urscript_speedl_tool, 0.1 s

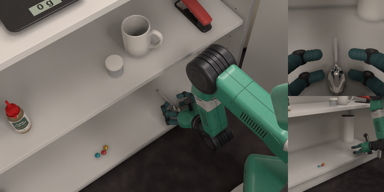R 41 1226 710, -52 43 74, 81 -1 58, 36, tips 18 -26 131, 18 26 131, -18 26 131, -18 -26 131. Camera 1359, -4 85 52, 100 5 0

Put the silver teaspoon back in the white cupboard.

speedl(in_tool([-0.004, -0.001, -0.166, -0.02, -0.30, -0.04]), a=5)
rq_move(169)
set_thumb([0.000, -0.051, 0.000])
set_index([0.000, 0.055, 0.005])
set_middle([0.000, 0.055, 0.002])
set_ring([0.000, -0.055, 0.003])
